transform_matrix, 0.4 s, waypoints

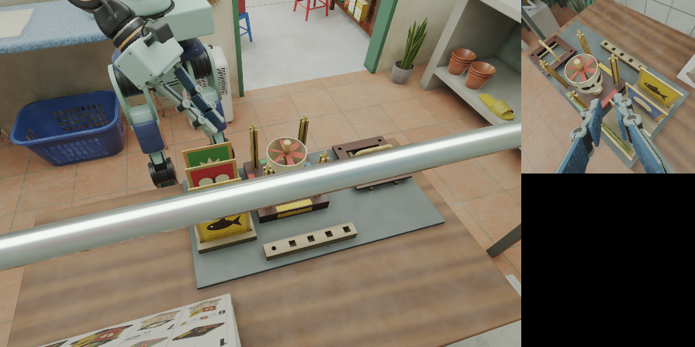R 518 11 1036, 46 44 -77, 72 -69 4, 20. Camera 978 -85 1434, -58 26 -77, 42 91 -1
matrix: 0.514 0.724 0.460 0.518 0.573 -0.689 0.444 0.011 0.638 0.035 -0.769 1.036; gripper: 0.020

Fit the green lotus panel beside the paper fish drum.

matrix: 0.334 0.894 0.297 0.491 0.719 -0.446 0.533 -0.014 0.609 0.036 -0.792 1.015
